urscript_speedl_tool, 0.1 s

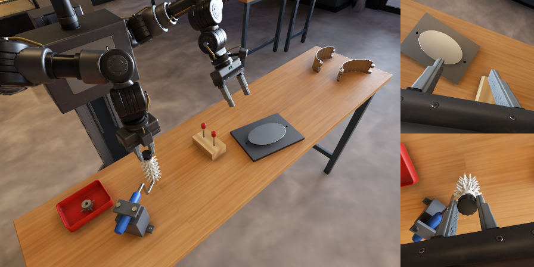R -193 578 481, 0 100 0, 74 0 67, 30. L 109 541 691, 42 81 -40, -69 0 -72, 75. Camera 747, -3 72 69, 100 5 0

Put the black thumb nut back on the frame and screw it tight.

speedl(in_tool([-0.005, 0.001, 0.005, 0.00, 0.00, -1.91]), a=5) # right
rq_move(159) # right
speedl(in_tool([0.000, 0.000, 0.000, 0.00, 0.00, 0.00]), a=5) # left
rq_move(81) # left
